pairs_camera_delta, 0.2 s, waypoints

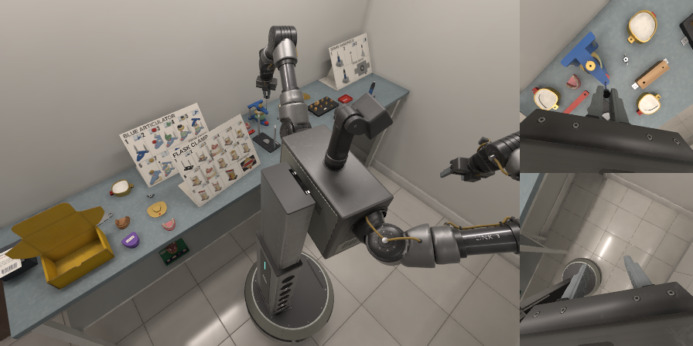R 712 10 976, 8 29 95, 98 14 -12, 62. L 41 -452 1553, 3 49 87, 96 22 -16, 12. Base. Camera 1102, 0 -65 -76

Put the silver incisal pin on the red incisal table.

R: position x=+0 y=+0 z=-1 rotation rx=-0.1 ry=+0.2 rz=+0.2 | L: position x=+1 y=+1 z=+1 rotation rx=+0.2 ry=-0.3 rz=-0.5 grip=-12 | base forward=+0 left=+0 turn_left=+0.0
